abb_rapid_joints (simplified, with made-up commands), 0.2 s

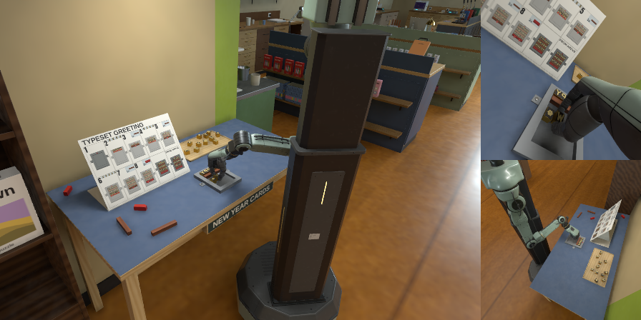R joints -103 -10 115 -35 -86 60, 103 400 37, 3 3 -100, 78 63 4, 10, tips 20 35 148, 21 74 150, 8 54 76, -13 51 67. Torso joints 721. Base. Camera -1082 460 835, 85 -12 -51, -11 -99 4
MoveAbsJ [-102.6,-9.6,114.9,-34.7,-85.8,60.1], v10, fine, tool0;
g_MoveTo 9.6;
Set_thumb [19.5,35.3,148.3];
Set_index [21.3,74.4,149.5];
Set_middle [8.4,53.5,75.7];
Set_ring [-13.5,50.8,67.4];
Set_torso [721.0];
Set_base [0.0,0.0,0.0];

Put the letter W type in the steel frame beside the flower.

MoveAbsJ [-102.8,-9.6,113.6,-34.9,-84.9,61.0], v40, fine, tool0;
g_MoveTo 0.0;
Set_thumb [20.5,48.8,144.6];
Set_index [23.0,62.4,145.9];
Set_middle [8.3,53.1,76.5];
Set_ring [-13.4,50.8,67.4];
Set_base [-0.3,0.0,0.0];
